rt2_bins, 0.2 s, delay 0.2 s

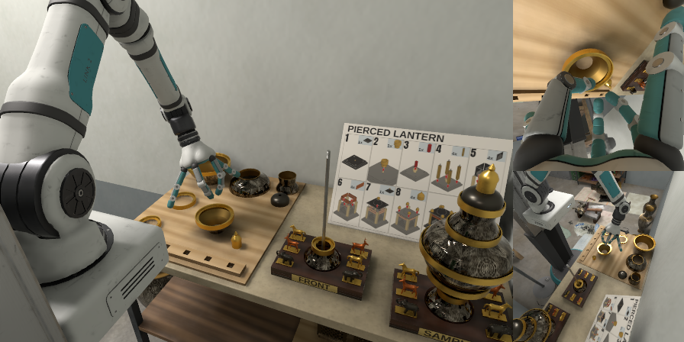R 520 21 124, -18 -43 -89, -50 -73 46, 25, tips 0 -22 145, 110 -36 132, 12 16 145, -12 16 146, -113 -36 129. Base. Camera -187 -435 641, 80 36 -48, 38 -92 -5

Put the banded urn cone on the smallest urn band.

0 130 138 128 124 135 136 206 128 128 128 127 128 129 128 128 128 128 128 128 128 128 128 128 128 128
